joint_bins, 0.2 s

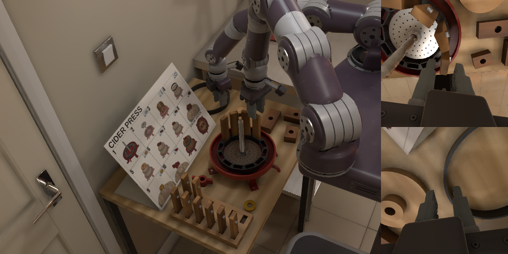R joints 1 91 -1 53 1 36 -67, 569 -199 58, 0 1 -100, 91 -42 0, 25. L joints -41 53 5 105 0 16 25, 360 -72 196, 1 0 -100, -29 -96 0, 28. Torso joints 917. Base. Camera -87 859 1219, 43 -55 -72, -85 -51 -12

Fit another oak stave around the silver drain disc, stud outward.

128 129 128 127 128 129 128 69 135 109 126 140 130 137 91 75 128 128 128 128
